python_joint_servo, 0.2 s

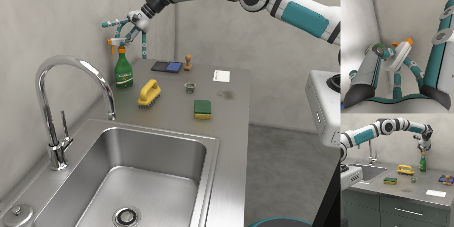R joints 26 66 37 43 54 9, 887 -250 212, 64 31 -71, 54 -83 13, 27, tips 0 -20 147, 113 -37 129, 13 18 148, -13 18 148, -113 -37 129. Torso joints 777. Camera 396 866 607, 20 -82 -53, -97 -25 1
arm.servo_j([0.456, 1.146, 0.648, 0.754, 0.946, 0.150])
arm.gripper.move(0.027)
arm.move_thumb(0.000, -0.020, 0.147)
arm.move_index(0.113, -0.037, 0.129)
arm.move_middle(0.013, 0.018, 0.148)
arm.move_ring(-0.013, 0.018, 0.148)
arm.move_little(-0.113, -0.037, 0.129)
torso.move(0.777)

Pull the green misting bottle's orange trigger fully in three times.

arm.gripper.move(0.008)
arm.move_thumb(0.000, 0.001, 0.134)
arm.move_index(0.107, -0.035, 0.134)
arm.move_middle(0.001, 0.001, 0.136)
arm.move_ring(-0.001, 0.001, 0.136)
arm.move_little(-0.107, -0.035, 0.134)
